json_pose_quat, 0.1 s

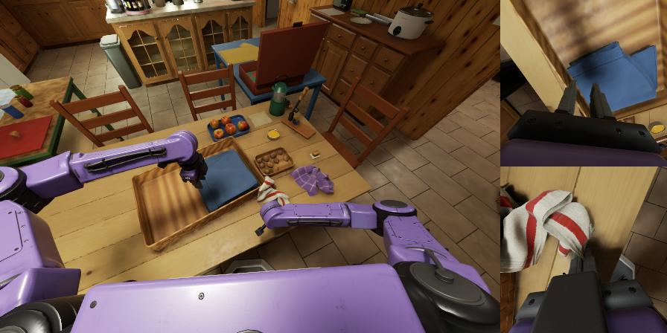R 360 -145 26, 27 -24 -93, -66 -75 0, 6. L 452 170 217, -1 0 -100, 99 -17 -1, 28. Base. Camera 122 -4 784, 57 -4 -82, -6 -100 0
{"right": {"position": [0.360, -0.145, 0.026], "rotation": [0.065, 0.921, -0.344, 0.173], "gripper": 0.006}, "left": {"position": [0.452, 0.170, 0.217], "rotation": [0.002, -0.764, -0.645, 0.002], "gripper": 0.028}, "base": [0.000, 0.000, 0.000]}

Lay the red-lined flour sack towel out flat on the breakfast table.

{"right": {"position": [0.366, -0.147, 0.064], "rotation": [0.057, 0.938, -0.312, 0.138], "gripper": 0.003}}
